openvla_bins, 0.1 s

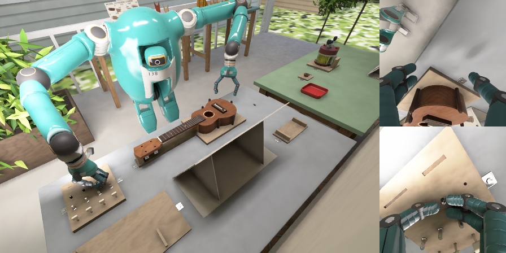R -362 224 703, 3 73 68, 100 -4 1, 10, tips 0 -14 129, 12 14 131, -12 13 131. L 209 -200 1067, -5 89 46, 95 18 -24, 89, tips 0 54 145, 12 -53 147, -12 -53 147. Base. Camera 646, -3 -73 -68

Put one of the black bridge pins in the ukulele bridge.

128 129 128 128 128 128 21 128 128 128 128 128 128 128 128 128 128 128 128 128 128 128 181 128 128 128 128 128 128 128 128 128 128 128 128
